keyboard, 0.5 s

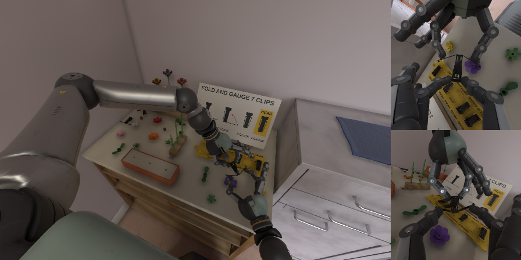R 163 522 289, -21 0 98, 87 -46 19, 50, tips 0 -35 145, 23 103 129, 0 33 147, -23 99 132. L 141 509 343, 55 82 -15, -83 51 -25, 17, tips 0 19 144, 23 -77 146, 0 -15 146, -23 -77 146. Base. Head 23 44. Camera 1415, 0 70 72, 100 0 0

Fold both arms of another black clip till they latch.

R> a4 r1 w16 x15 thumb 0 5 -1 index 0 -7 6 middle 0 -8 -2 ring 0 -3 2 L> x15 thumb 0 -6 -4 index 0 -2 -1 middle 0 7 -4
